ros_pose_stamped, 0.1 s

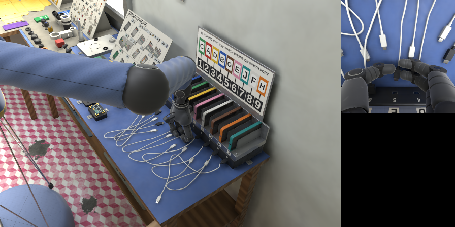R 740 -443 3, 3 1 -100, 8 100 1, 8, tips 0 -18 159, 15 10 161, -15 15 160. Base. Camera 107 -1206 1001, 45 60 -66, 81 -59 1
pose: {position: {x: 0.7400, y: -0.4427, z: 0.0033}, orientation: {x: 0.038, y: 0.999, z: 0.005, w: 0.015}}
gripper: {position: 0.0084}
thumb: {thumb_x: 0.0000, thumb_y: -0.0181, thumb_z: 0.1587}
index: {index_x: 0.0152, index_y: 0.0102, index_z: 0.1606}
middle: {middle_x: -0.0152, middle_y: 0.0154, middle_z: 0.1601}
base: {forward: 0.0000, left: 0.0000, turn_left: 0.000}

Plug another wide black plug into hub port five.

pose: {position: {x: 0.7398, y: -0.4433, z: 0.0014}, orientation: {x: 0.038, y: 0.999, z: 0.002, w: 0.014}}
gripper: {position: 0.0040}
thumb: {thumb_x: 0.0000, thumb_y: -0.0141, thumb_z: 0.1567}
index: {index_x: 0.0152, index_y: 0.0092, index_z: 0.1586}
middle: {middle_x: -0.0152, middle_y: 0.0124, middle_z: 0.1591}
